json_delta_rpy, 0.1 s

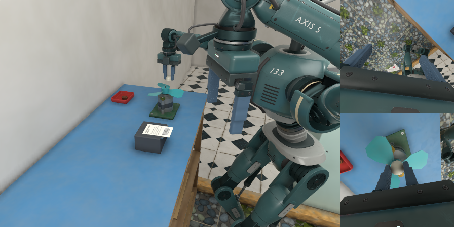R 401 -402 188, -1 0 -100, -84 54 0, 28. L 442 370 415, 1 0 -100, 0 -100 0, 110. Base. Camera 619 746 635, -17 -85 -49, -98 19 1

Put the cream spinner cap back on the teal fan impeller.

{"right": {"position": {"x": 4.3, "y": 3.3, "z": -4.8}, "rotation": {"roll": 0.1, "pitch": -0.1, "yaw": 1.8}, "grip": 0.23}}
